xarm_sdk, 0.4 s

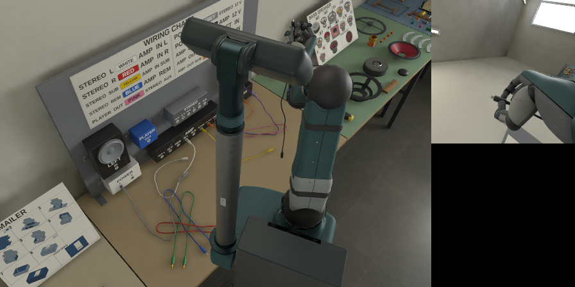R 568 195 686, 45 77 46, 79 -58 20, 0, tips 17 36 106, 19 56 108, 7 45 63. Base. Camera -473 30 1326, 59 24 -77, 38 -93 0
arm.set_servo_cartesian([568.0, 194.6, 686.4, 24.0, -59.8, -147.5])
arm.set_gripper_position(0)
arm.move_thumb(17.0, 35.6, 105.9)
arm.move_index(18.5, 56.3, 108.2)
arm.move_middle(6.7, 44.7, 62.7)
base.move(0.0, 0.0, 0.0)

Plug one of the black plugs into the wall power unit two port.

arm.set_servo_cartesian([516.5, 220.5, 686.8, 25.5, -57.1, -144.2])
arm.move_thumb(18.5, 45.8, 101.3)
arm.move_index(20.6, 45.9, 101.9)
